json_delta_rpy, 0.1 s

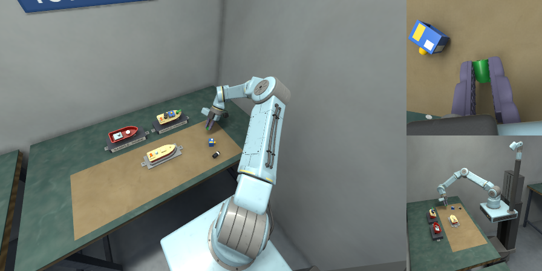R 555 -214 60, -16 51 -85, 96 30 0, 14. Base. Camera 8 145 714, 58 -34 -74, -50 -86 0

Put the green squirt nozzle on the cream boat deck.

{"arm": {"position": {"x": -0.1, "y": 20.1, "z": 3.1}, "rotation": {"roll": -5.7, "pitch": 5.3, "yaw": -5.1}, "grip": 0.00}}
